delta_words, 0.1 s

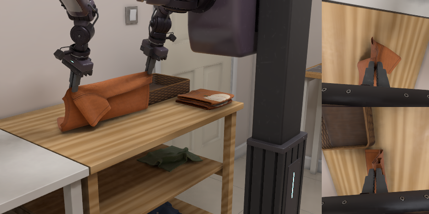R -53 342 1676, -25 94 22, 70 34 -63, 3. L -308 342 1387, -25 94 23, -70 -34 63, 5. Base. Camera 1341, 0 29 96, 100 1 0

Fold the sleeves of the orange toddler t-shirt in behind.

R right 2 down 8 near 2 tipaway 4 ccw 1 tipleft 4 close 3 L right 2 down 8 near 2 tipaway 4 tipleft 4 open 2 B500500500
